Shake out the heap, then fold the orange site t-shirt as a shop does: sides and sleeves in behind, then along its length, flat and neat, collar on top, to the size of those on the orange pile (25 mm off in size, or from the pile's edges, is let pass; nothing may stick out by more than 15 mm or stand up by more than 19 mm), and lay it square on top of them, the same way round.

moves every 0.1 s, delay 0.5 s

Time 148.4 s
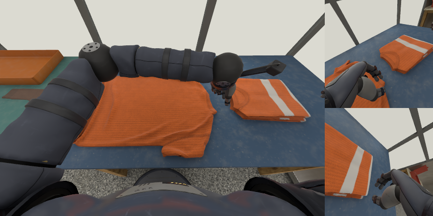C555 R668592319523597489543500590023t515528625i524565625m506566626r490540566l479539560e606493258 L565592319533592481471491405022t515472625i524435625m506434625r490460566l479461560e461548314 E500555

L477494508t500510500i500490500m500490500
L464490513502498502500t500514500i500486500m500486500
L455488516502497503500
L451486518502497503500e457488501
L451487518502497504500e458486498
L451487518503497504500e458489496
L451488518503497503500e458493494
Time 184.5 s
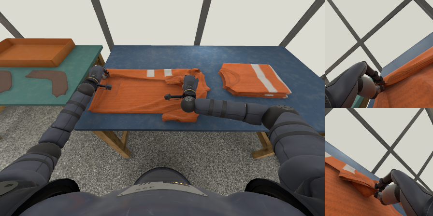C555 R535623376513571570512429570000t514539624i525549625m506550625r490543556l478542551e600589295 L409625399500571571500571429000t514466625i523453625m506451626r490457556l478458551e396611269 E500555

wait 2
Rt504526488i495489495m499490493r500499502l501499501 Lt504472488i497510495m499511492r500500502l500501501
Rt502508496i498502499m500503498r500499504l501498505 L500500500t502489496i500494501m500497497r500503503l500501503
Rt501493500i500514501m501513500r500498508 Lt501503500i501485501m501486500r500502506l501503506
Rt501489501i500514500m501514501l501498507 Lt501507500i500485501m503484500l501501505
Rt501487501i500513499m501513500l500499504 Lt500511502i500484500m502486501r500500503
Rt500493501i500505499m500505500r500500502 Lt500506501i500494500m501495500r500500502l500500502
Rt500499500i500501500m500501500r500500502l500500501 Lt500501500r500500502l500500502
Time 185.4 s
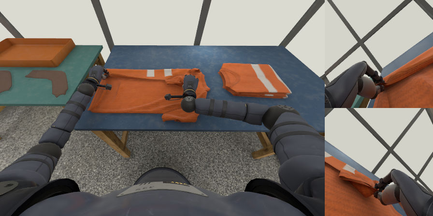C555 R535623377513571570512429570000t514539624i524550626m505550625r490542557l478541551e600589295 L409625399500571571500571429000t514465624i523452625m504451626r490457557l478459551e396611269 E500555

Rm500498500 Li500502500m500502500r500500502
Ri500499500 Lr500500502l500500502
Ri500499500m500499500 Lr500500502
hold
Ll501500500
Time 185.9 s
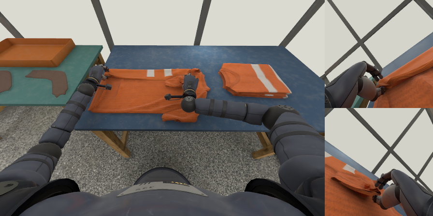C555 R535623377513571570512429570023t515528625i524566625m506566625r490541565l479539559e600589295 L409625399500571571500571429022t515472625i524434626m507434625r490460563l478461558e396611269 E500555

R500500499
R500499493500499501500 L500498494
R501497486500497501500 L500496487
R503492481497495501500 L500492482498500500500e487497486
R505486480494493501500 L500487480496500500500e481490486
R508480484491492501500 L500483480494500500500e477484489
R511477489489491501500 L500481481492500500500e475479492
R515477497488492500500 L499480482490500500500e475474496
